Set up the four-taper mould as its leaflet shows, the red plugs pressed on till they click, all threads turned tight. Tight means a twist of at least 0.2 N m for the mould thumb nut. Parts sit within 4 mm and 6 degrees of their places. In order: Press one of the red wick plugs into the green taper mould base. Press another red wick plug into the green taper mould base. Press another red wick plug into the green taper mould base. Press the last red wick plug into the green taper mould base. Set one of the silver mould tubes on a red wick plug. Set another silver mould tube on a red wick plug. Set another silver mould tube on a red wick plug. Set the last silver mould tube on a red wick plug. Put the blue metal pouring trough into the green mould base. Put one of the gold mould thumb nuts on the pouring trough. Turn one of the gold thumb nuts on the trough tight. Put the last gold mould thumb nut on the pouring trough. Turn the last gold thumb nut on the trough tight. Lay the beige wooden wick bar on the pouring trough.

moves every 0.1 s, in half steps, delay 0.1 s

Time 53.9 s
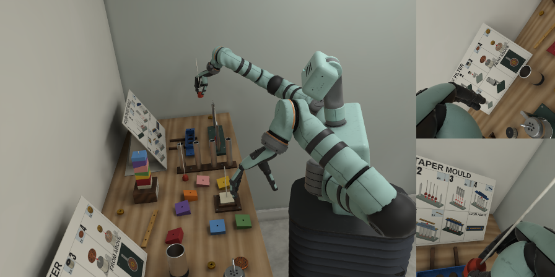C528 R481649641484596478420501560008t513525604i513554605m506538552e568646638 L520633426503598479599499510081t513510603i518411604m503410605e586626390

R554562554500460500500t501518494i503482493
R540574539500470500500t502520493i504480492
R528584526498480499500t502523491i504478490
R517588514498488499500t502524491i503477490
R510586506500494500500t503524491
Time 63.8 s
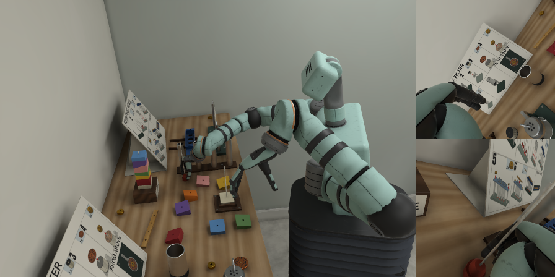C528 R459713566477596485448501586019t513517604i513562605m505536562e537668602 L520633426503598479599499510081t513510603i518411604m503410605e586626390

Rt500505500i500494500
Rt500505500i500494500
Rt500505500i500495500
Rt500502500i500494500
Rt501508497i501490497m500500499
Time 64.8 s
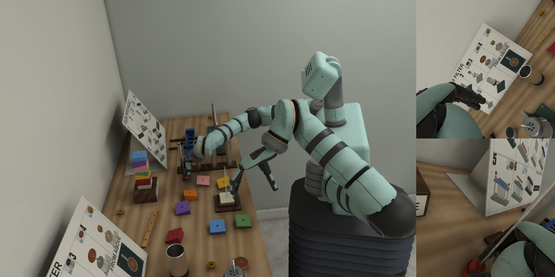C528 R459713566477596485448500586007t513525604i514552605m505536559e537668602 L520633426503598479599499510081t513510603i518411604m503410605e586626390

Rt503525490i503476489m500500497
hold
Re498488499
Rm500500498e494468500
Re492454501
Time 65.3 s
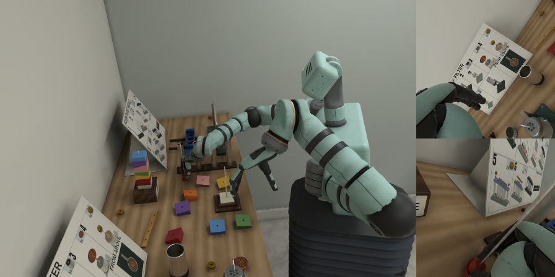C528 R459713566476596485448500586006t512525604i514552605m505536555e537667602 L520633426503598479599499510081t513510603i518411604m503410605e586626390

Re491452498
Rt505525490m500501499e494464495
hold
hold
R503492503
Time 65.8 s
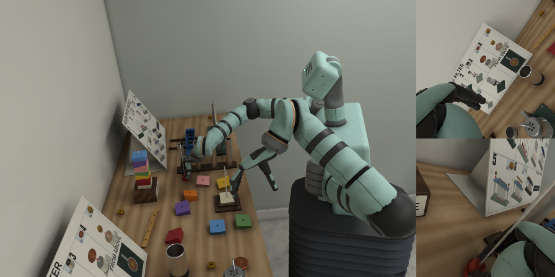C528 R459713566476596485448500586007t513525604i514552605m505537553e536657602 L520633426503598479599499510081t513510603i518411604m503410605e586625390

R502470501
R503446500
R504426501
R503414503
R502410501
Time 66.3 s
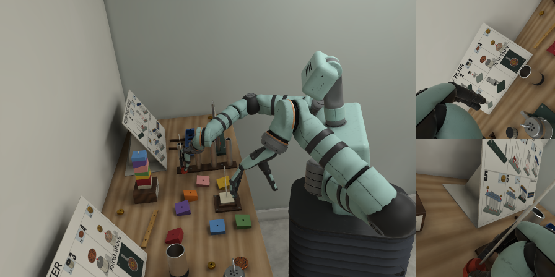C528 R459701566476596485448500586007t513525604i514552605m505537553e536651603 L520633426503598479599499510081t513510603i518411604m503410605e586626390

R502410501
R503410500
R503410500
R503408503
R505410504
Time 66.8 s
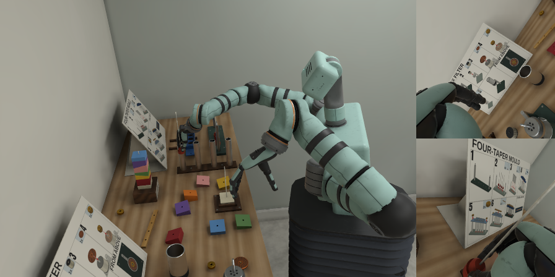C528 R459676566477596485448501586007t513525604i514552605m505537553e537639603 L520633426503598479599499510081t513510603i518411604m503410605e586626390

R507408511500498500500
R510410525500496500500
R518418547500492500500
R525430566500490500500
R534450587500488500500
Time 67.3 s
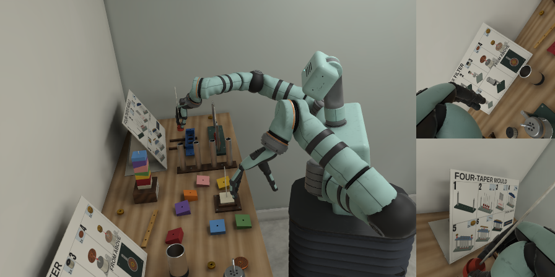C528 R461653573477596484444501583007t513525604i514552605m505537553e541627606 L520633426503598479599499510081t513510603i518411604m503410605e586625390

R539470602500484500500
R541486609500484500500
R541496612498484499500
R541498612498484499500
R541498612501484498500
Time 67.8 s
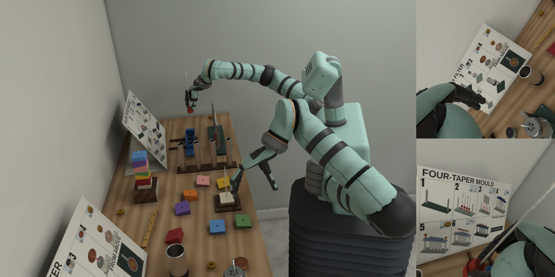C528 R471648602480596480433501574007t513525604i514552605m505537553e556629626 L520633426503598479599499510081t513510603i518411604m503410605e586626390

R543498610501482498500
R543498610498482499500
R541496612500484500500
R541496612500484500500
R541500609500484500500
